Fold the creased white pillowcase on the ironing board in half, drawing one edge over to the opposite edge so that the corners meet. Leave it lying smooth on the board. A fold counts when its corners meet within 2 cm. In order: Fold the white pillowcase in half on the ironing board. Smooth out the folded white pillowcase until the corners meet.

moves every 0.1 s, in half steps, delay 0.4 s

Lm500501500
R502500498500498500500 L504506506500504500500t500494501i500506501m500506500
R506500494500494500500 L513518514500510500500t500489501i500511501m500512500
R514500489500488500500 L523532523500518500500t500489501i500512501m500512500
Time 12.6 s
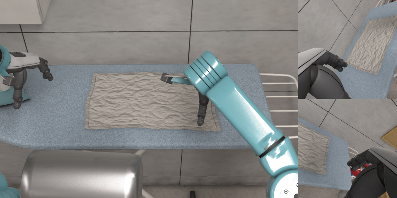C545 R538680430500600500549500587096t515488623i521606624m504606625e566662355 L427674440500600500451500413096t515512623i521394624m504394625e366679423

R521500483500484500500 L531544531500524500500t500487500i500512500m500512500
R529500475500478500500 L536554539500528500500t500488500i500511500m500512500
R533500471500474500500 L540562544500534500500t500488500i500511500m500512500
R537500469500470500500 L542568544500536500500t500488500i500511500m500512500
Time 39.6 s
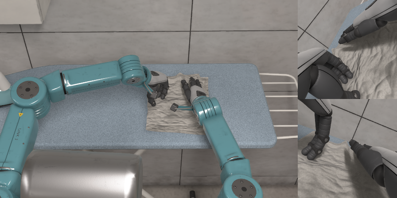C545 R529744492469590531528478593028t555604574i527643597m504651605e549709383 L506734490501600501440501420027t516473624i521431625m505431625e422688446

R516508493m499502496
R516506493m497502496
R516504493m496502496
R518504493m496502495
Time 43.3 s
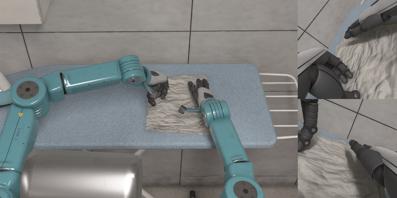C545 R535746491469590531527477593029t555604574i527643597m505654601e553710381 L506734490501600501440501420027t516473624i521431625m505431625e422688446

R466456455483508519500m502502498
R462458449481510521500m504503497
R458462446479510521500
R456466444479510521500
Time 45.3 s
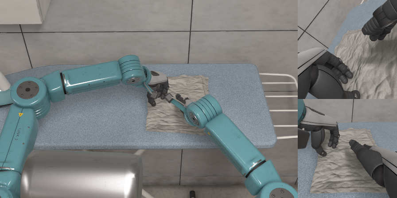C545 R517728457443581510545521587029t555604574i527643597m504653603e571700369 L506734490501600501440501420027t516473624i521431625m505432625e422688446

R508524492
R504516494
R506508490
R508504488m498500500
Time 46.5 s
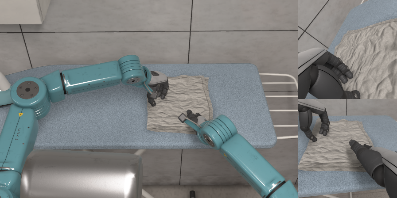C545 R524734447443581510544520588030t555604574i527643597m506655600e580704359 L506734490501600501440501420027t516473624i521431625m505432625e422688446

Rm495497503
Rm495497503
hold
R502502498
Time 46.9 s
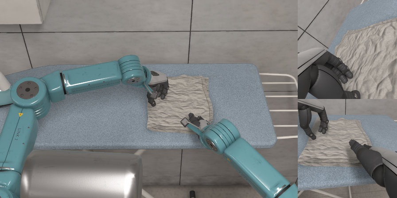C545 R525734444443581510544519588029t555604574i527643597m505654601e582703356 L506734490501600501440501420027t516473624i521431625m505432625e422688446

R504504494m495497504
R504504490
R505502486
R507502484
R505504484
R505504486
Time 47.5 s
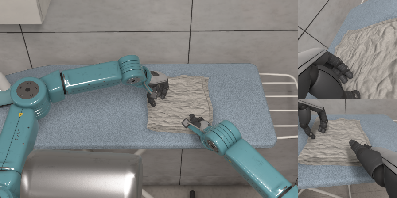C545 R526733443443581510543519588029t555604574i527643597m505654601e583703355 L506734490501600501440501420027t516473624i521431625m505432625e422688446

R505504486m495496503
R505504486
R504504490
hold
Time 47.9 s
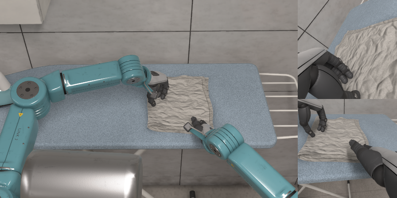C545 R527733439443581511544519588029t555604574i527643597m504654602e585703352 L506734490501600501440501420027t516473624i521431625m505431625e422688446

hold
Rm497497503
hold
R502504500m497498503
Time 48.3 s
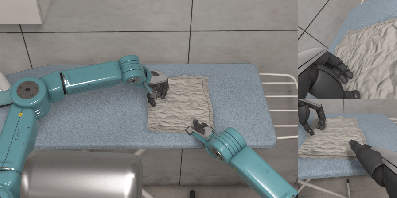C545 R528733437443581510544519588029t555604574i527643597m504653602e586703351 L506734490501600501440501420027t516473624i521431625m505432625e422688446

R506504496
R512504494
R516504491
R516500491
R514486495498500500500
R516472503500498498500
R529462515508490492500m499500499
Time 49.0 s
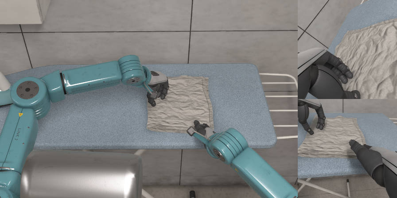C545 R530733436443581510543519588029t555604574i527643597m505653603e587703349 L506734490501600501440501420027t516473624i521431625m505431625e422688446

R541462524513484485500m503502498
R551478530515482483500
R551496534513482483500m503502498
R543508528512486488500
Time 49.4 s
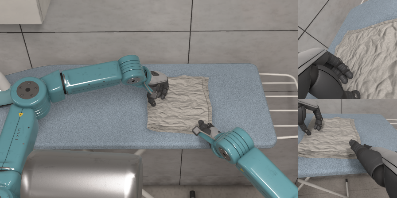C545 R533729436444582510542518589028t555604574i527643597m501651605e588702348 L506734490501600501440501420027t516473624i521431625m505432625e422688446

R527510521510490492500
R514506511
R504502504502498498500
R500502500500500498500
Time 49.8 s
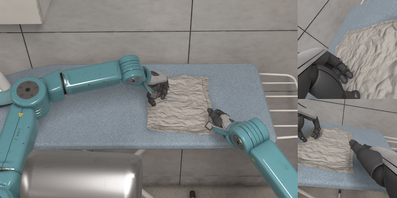C545 R544726442452587512531504595029t555604574i527643597m504653602e588702348 L506734490501600501440501420027t516473624i521431625m505432625e422688446

R500502500
hold
hold
L498504500
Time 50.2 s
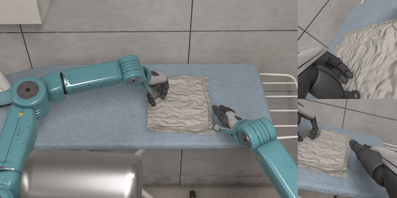C545 R547727444455588513528500596029t555604574i527643597m505654602e588703348 L506734490501600501440501420027t516473624i521431625m505432625e422688446

L498492498
L496474496
L492450490e494472494
L485434481t500507501i500495500m500494500e488464492
L477436469498500502500t500508501i500494500m500493500e476466491
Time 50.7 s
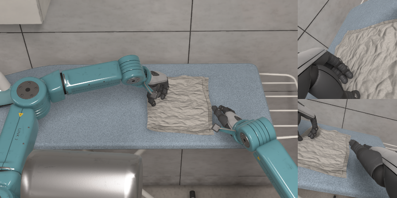C545 R547727444455588513528500596029t555604574i527643597m505654602e588703348 L506734490500600501440501420027t516473624i521431625m505431625e422688446

L481462477e482480495
Le492488496
L500502500
hold
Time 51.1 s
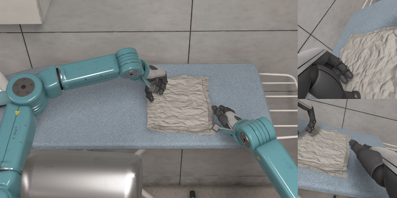C545 R547727444455588513528500596029t555604574i527643597m505654602e588702348 L503723487500600500440500420033t515477624i521429625m505429626e419682444

hold
hold
hold
R488506512 L500500500
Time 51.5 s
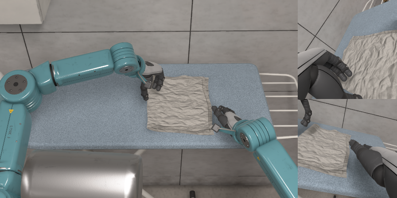C545 R547727444455588513528500596029t555604574i527643597m505654602e588703348 L502721485499600499440499420041t515481625i521425625m505425626e418680444

R475510523
R469520529
R471528529
R475538525
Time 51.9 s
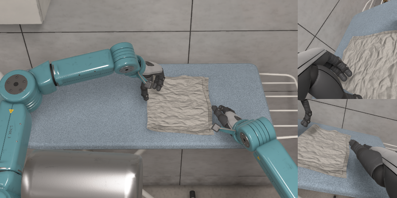C545 R546727444455588513528500596029t555604574i527643597m505654602e587703349 L502720485499600500440499420041t515481625i521425625m505425626e418680444

R481544519
R490540510
R498530504
R502516498
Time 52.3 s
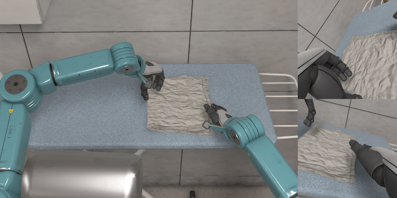C545 R540732450455588513528500596029t555604574i527643597m505654602e583705355 L502720485499600500440499420041t515481625i521425625m505425626e418680444

R504506492
R508504490m499499501
R508502490
R506500490
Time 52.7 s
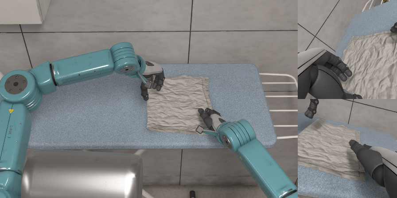C545 R538739452455588513528500596029t555604574i527643597m505654601e583708356 L502720485499600500440499420041t515481625i521425625m505425626e418680444

R506500492m498499502
R506500494
Rm498498502
hold
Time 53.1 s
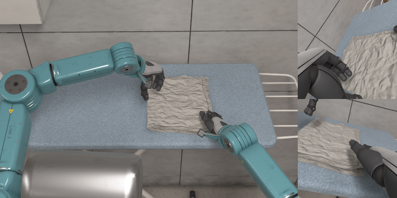C545 R539740450455588513528500596029t555604574i527643597m505654601e584709354 L502720485499600500440499420041t515481625i521425625m505425626e418680444

Rm497498502
R500498500m497499501
R500490500
R498484502498502502500
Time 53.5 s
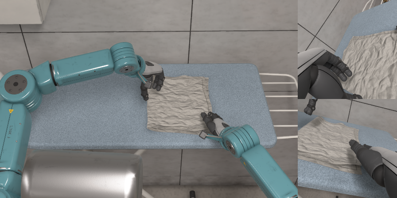C545 R540740449455588513528500596029t555604574i527643597m505654602e585709353 L502720485499600500440499420041t515481625i521425625m505425626e418680444

R489486514m500499500
R479494527m501501499
R485506523m502501499
R494514508
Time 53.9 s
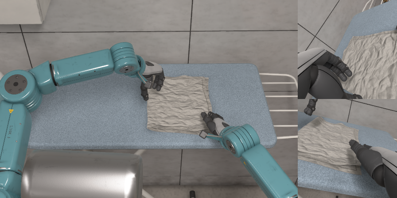C545 R540738449455588513528500596029t555604574i527643597m503653603e585708353 L502720485499600500440499420041t515481625i521425625m505425626e418680444

R500514500
R500510498
R500508500
R500506500
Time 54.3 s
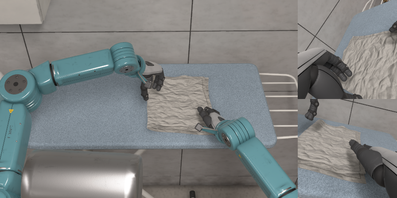C545 R537738453454588513529501596029t555604574i527643597m504653602e582708357 L502720485499600500440499420041t515481625i521425625m505425626e418680444

R502504496m499498502
R506504492m498498502
R508502490m497498503
R508502490m497497504
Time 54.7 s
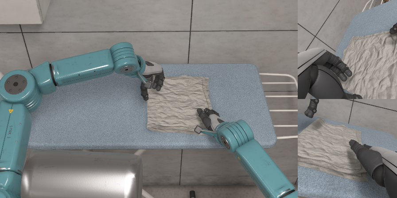C545 R537740453455588514529500596030t555604574i527643597m506655600e582708357 L502720485499600500440499420041t515481625i521425625m505425626e418680444

R508502490m497497504
R508502490
Rm497497504
hold
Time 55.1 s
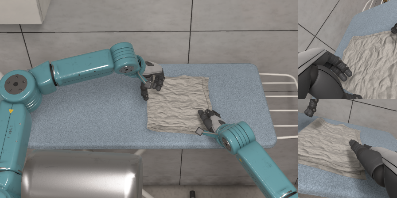C545 R539740451455588513529500596030t555604574i527643597m505655600e583709355 L502720485499600500440499420041t515481625i521425625m505425626e418680444

Rm496498502
Rm496496504
R502498498m496497503
R502490498
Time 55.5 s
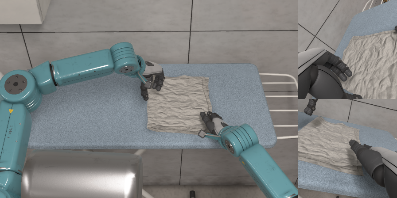C545 R540740450455588513528500596030t555604574i527643597m506655601e584709354 L502720485499600500440499420041t515481625i521425625m505425626e418680444

R500484502500502500500m496497503
R493482518m497497502
R487486533m501501499
R484498541m503502498
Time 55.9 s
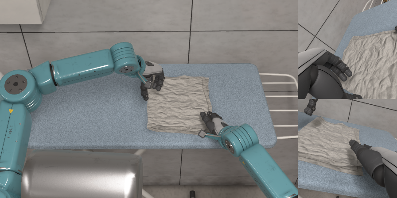C545 R540740450455588513528500596029t555604574i527643597m505654602e584708354 L502720485499600500440499420041t515481625i521425625m505425626e418680444

R486508539
R491516522m502501499
R496518508
R500512500
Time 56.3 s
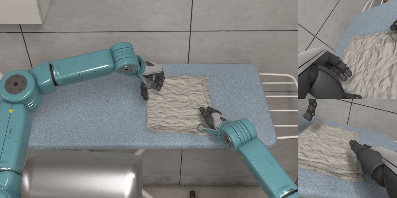C545 R538737454455588513529500596028t555604574i527643597m502652603e581707359 L502720485499600500440499420041t515481625i521425625m505425626e418680444

R500508498
R502506496498500500500m499499501
R504504490m498498502
R506504488
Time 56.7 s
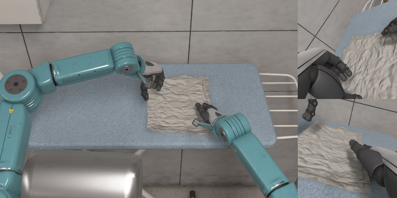C545 R536739459455588514529500596029t555604574i527643597m505654601e579708361 L502720485499600500440499420041t515481625i521425625m505425626e418680444

R505502486m497497503
R505502486m496497504
R506502488
R504502492m496496504
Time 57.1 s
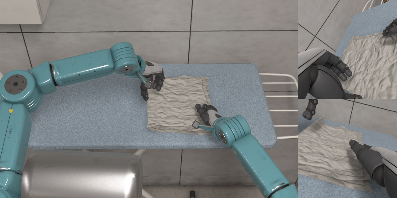C545 R537740457455588514529500596030t555604574i527643597m506655600e580709360 L502720485499600500440499420041t515481625i521425625m505425626e418680444

Rm496496505
Rm496496505
Rm496496505
Rm496495505
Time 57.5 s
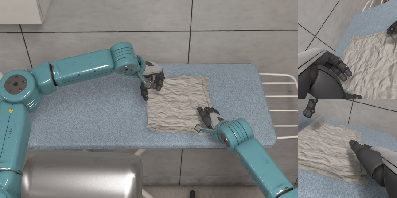C545 R538740455455588514529499596030t555604574i527643597m505655600e582709358 L502720485499600500440499420041t515481625i521425625m505425626e418680444

R502504496
R504504492
R504504488
R504502488m496495505
R504500494
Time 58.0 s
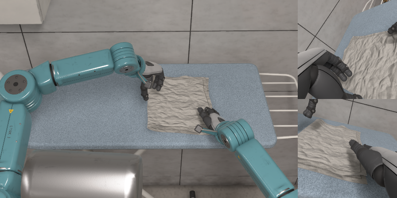C545 R538740454455588514529499596029t555604574i527643597m505654601e582709357 L502720485499600500440499420041t515481625i521425625m505425626e418680444

R502496498
R500486498
R502474498
R504458496
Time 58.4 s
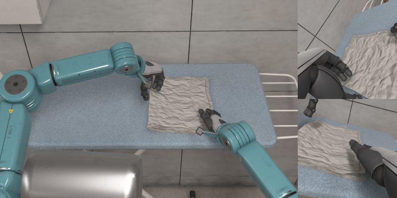C545 R539739452455588514528499596029t555604574i527643597m505653602e583709356 L502720485499600500440499420041t515481625i521425625m505425626e418680444

R508446492m502503498
R515440481m503504496
R523442471
R527454465
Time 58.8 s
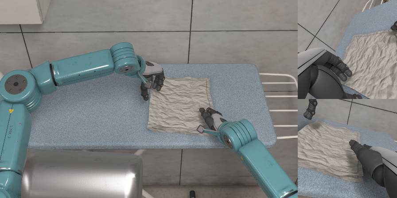C545 R539736452455588513529500596027t555604574i527643597m501649606e583706356 L502720485499600500440499420041t515481625i521425625m505425626e418680444

R529468465m501499500e519480465
R525480471m501499500
R517488477m500503495
R510496488m500505494
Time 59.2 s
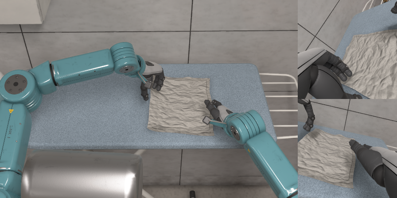C545 R543723447455588513529500596028t555604574i527643597m504651605e586701351 L502720485499600500440499420041t515481625i521425625m505425626e418680444

hold
hold
hold
L490492490t500504500i500496500m500496500
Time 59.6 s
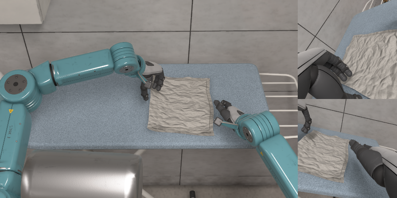C545 R548719441455588513529500596026t555604574i527643597m504649608e588699346 L502720485499600500440499420041t515481625i521425625m505425626e418680444

Rm500499500 L475482477t500510500i500490500m500491500
Rm500503496 L461470464t500511500i500489500m500489500
L450462454
L444456446
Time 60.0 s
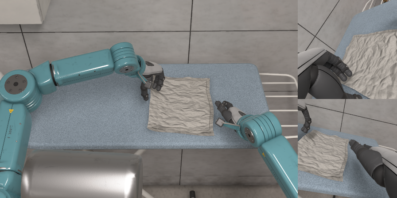C545 R548720441455588513529500596027t555604574i527643597m504650606e588699346 L501720484499600500440499420043t515482625i521424625m505424626e417680444

L440454444e439476480
L442458446
L448462452
L460470462
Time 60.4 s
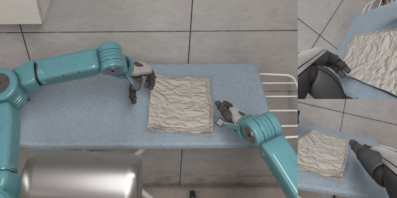C545 R548719441455588513529501596027t555604574i527643597m504650607e588699346 L491712475500600500440500420064t515492625i521414625m504414626e405677442

L471478473
L485490487
L496496496
hold
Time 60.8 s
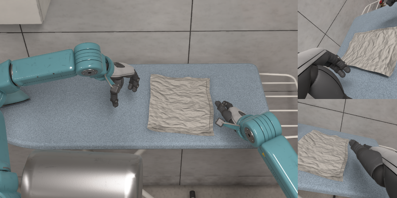C545 R548719441455588513529500596027t555604574i527643597m504650606e588699346 L480704464500600500440500420064t515493625i521414625m504413626e394674438

hold
hold
hold
hold
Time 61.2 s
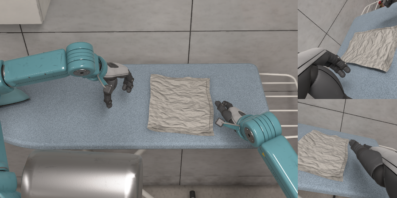C545 R548719441455588513529500596027t555604574i527643597m504650606e588699346 L478702463499600500440499420064t515493625i521414625m504413626e393673437

hold
hold
hold
hold
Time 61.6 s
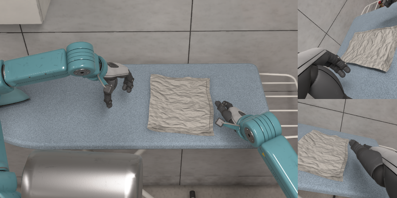C545 R548719441455588513529500596027t555604574i527643597m504650606e588699346 L478702463499600500440499420064t515493625i521414625m504413626e393673437

hold
hold
hold
hold
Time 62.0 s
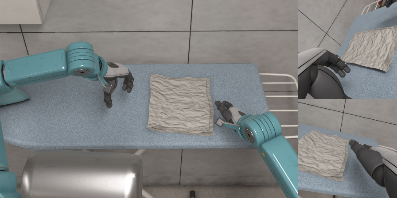C545 R548719441455588513529500596027t555604574i527643597m504650606e588699346 L478703463499600500440499420064t515493625i521414625m504413626e393673437

done
